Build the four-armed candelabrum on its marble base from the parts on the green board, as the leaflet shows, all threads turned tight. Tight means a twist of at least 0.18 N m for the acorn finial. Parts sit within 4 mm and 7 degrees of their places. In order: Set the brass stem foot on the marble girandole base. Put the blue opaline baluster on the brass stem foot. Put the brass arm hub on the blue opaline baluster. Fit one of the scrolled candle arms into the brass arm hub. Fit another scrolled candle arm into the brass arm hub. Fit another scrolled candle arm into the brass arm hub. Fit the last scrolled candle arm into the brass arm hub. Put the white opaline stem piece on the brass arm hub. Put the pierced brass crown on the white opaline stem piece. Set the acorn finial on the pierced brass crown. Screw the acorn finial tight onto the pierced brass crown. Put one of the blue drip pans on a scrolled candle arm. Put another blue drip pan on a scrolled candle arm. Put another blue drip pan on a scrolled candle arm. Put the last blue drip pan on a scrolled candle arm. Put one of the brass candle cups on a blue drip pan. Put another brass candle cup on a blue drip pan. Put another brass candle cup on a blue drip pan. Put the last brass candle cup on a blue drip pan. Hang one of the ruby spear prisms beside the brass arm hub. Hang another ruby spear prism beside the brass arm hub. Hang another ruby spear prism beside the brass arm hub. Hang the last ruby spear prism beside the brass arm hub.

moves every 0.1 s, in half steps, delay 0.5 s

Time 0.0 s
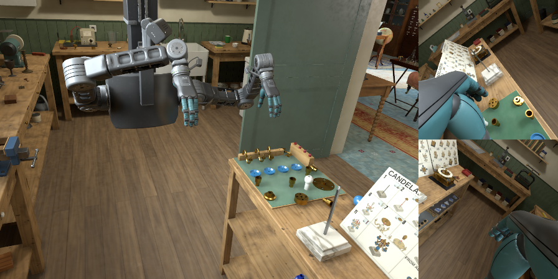C527 R490607502501600500536499407096t515488623i521606624m504606625r487607622e392582518 L575630583500600501464500593096t515512623i521394624m504394625r487393622e558647665

hold
R500498500 L500498500
R500490500e500490500 L500490500e500490500
R500478500e500478500 L500478500e500478500
R500468500e500466500 L500468500e500468500
R500460500e500460500 L500460500e500460500
R500452500e501456502 L500452500e501454497
R500446500e503454503 L500446500e505450496
R500452500e503456501 L500450500e503454497
R500456500e500456500 L500456500e500456500
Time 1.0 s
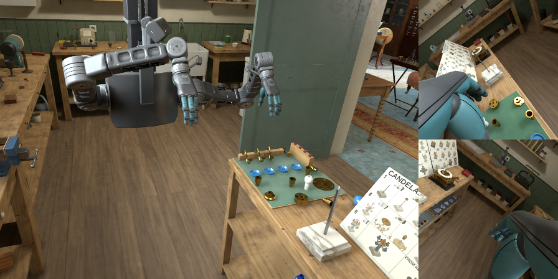C527 R490605502501600500536499407096t515488623i521606624m504606625r487607622e392580518 L575628583500600501464500593096t515512623i521394624m504394625r487393622e559645665

R500458500e500456500 L500458500e498458501
R500456500e500456500 L500458500e500456500
R500456500e500456500 L500456500e500456500
R500458500e500456500 L500458500e500456500
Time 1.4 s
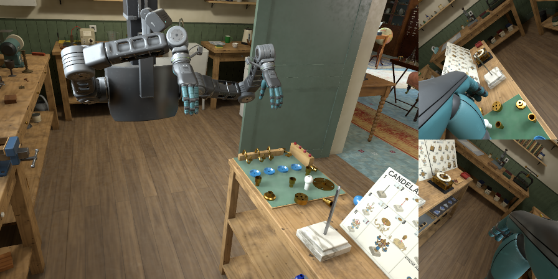C527 R490595501501600500536499407096t515488623i521606624m504606625r487607622e392571519 L575618583500600501464500593096t515512623i521394624m504394625r487393622e559636665

R500456500e500456500 L500456500e500456500
R500454500e500456500 L500456500e500456500
R500458500e500456500 L500456500e500456500
R500458500e500458500 L500458500e500456500
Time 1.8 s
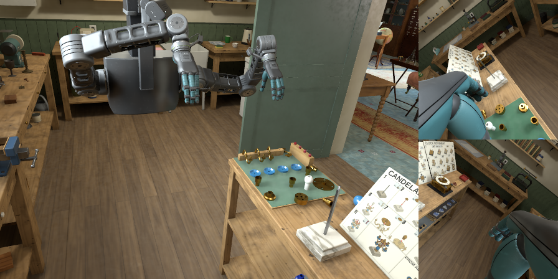C527 R490586501501600500536499407096t515488623i521606624m504606625r487607622e392562519 L575609583500600501464500593096t515512623i521394624m504394625r487393622e559627665

R500460500e500460500 L500460500e500458500
R500458500e500460500 L500458500e500460500
R500460500e500458500 L500458500e500460500
R500458500e500458500 L500460500e500458500
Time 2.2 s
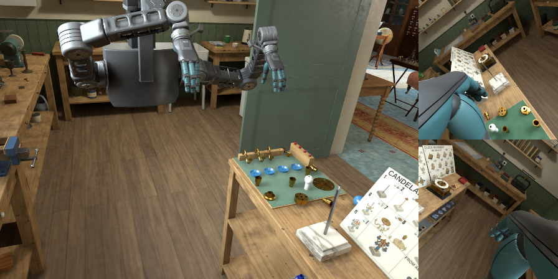C527 R490576501501600500536499407096t515488623i521606624m504606625r487607622e392553519 L575600583500600501464500593096t515512623i521394624m504394625r487393622e559618665

R500460500e500460500 L500462500e498460501
R500460500e500460500 L500460500e500460500
R500460500e500460500 L500460500e500460500
R500460500e500460500 L500460500e500460500
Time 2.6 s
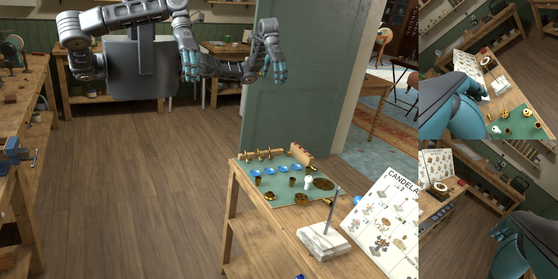C527 R490568501501600500536499407096t515488623i521606624m504606625r487607622e392544519 L575591583500600501464500593096t515512623i521394624m504394625r487393622e559609665

R500462500e499460498 L500462500e500462500
R500468500e499460496 L500468500e497464503
R500478500e499470496 L500478500e496472506
R500490500e499484498 L500488500
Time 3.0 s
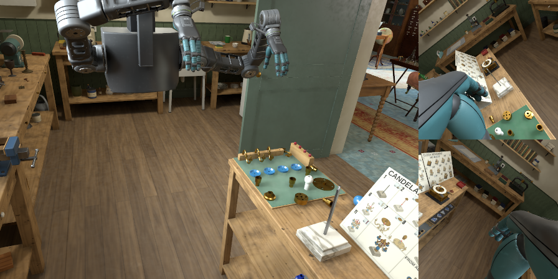C527 R490559501501600500536499407096t515488623i521606624m504606625r487607622e392536519 L575583583500600501464500593096t515512623i521394624m504394625r487393622e559600665

L500496500
hold
hold
hold
